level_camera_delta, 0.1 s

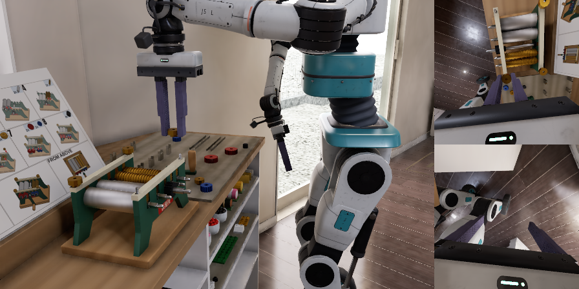R 271 559 1510, 28 94 -19, 10 17 98, 128. L -98 226 838, 1 100 1, -95 0 30, 26. Base. Camera 1175, -1 30 95, 100 2 0

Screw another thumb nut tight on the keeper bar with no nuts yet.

L485501452499482500475 B500500500
